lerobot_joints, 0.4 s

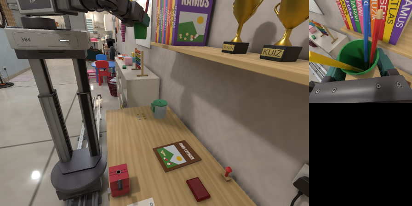R joints -41 59 45 71 -89 90, 318 464 626, -61 72 -32, 76 65 0, 65. Torso joints 935. Base. Camera 1027 298 576, -85 30 -43, 31 95 4
{"j1.pos": -41.2, "j2.pos": 59.2, "j3.pos": 45.0, "j4.pos": 71.0, "j5.pos": -89.1, "j6.pos": 90.4, "grip.pos": 70, "t1.pos": 935.2, "forward.pos": 0.0, "left.pos": 0.0, "turn_left.pos": 0.0}

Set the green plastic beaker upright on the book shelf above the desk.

{"j1.pos": -41.3, "j2.pos": 99.0, "j3.pos": 85.1, "j4.pos": 71.0, "j5.pos": -88.9, "j6.pos": 90.4, "grip.pos": 63, "t1.pos": 935.3, "forward.pos": -0.2, "left.pos": 0.0, "turn_left.pos": 0.0}
